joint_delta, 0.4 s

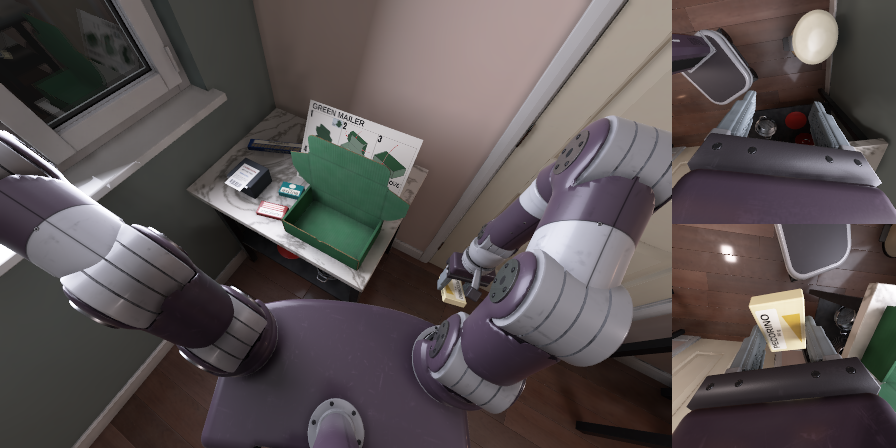R joints 24 18 36 121 0 14 -16, 262 -279 936, -14 6 -99, 13 99 4, 55. L joints 66 22 25 118 -12 13 -97, 172 473 957, -4 4 -100, 67 74 1, 75. Torso joints 782. Base. Camera 5 7 1642, 51 6 -86, 12 -99 0

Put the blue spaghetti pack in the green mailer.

R499500500500498501503490 L500500500500501500499500 B549609368
